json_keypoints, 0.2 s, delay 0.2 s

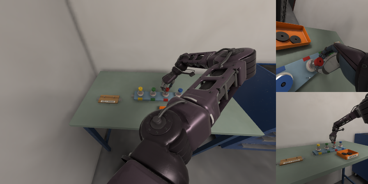R 134 -557 938, 1 0 -100, 56 83 0, 31, tips 13 17 105, 20 61 106, 6 61 105, -8 34 55, -17 33 50. Base. Head -61 46. Camera 88 -74 1370, 34 -61 -72, -88 -48 0
{"arm": {"points": [132.6, -557.2, 1058.0, 119.2, -578.7, 938.0, 147.9, -536.3, 938.1], "thumb": [12.8, 17.2, 104.7], "index": [19.6, 60.8, 105.8], "middle": [5.8, 61.1, 105.0], "ring": [-8.1, 34.0, 55.2], "little": [-17.5, 33.1, 49.8]}, "base": [0.0, 0.0, 0.000], "head": [-1.067, 0.803]}

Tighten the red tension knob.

{"arm": {"points": [132.8, -557.3, 1058.1, 122.7, -573.7, 938.0, 144.7, -541.3, 938.1], "thumb": [12.8, 18.7, 103.9], "index": [19.6, 50.2, 104.9], "middle": [5.1, 53.0, 104.8], "little": [-17.3, 33.1, 50.0]}, "base": [-0.1, 0.0, 0.000]}
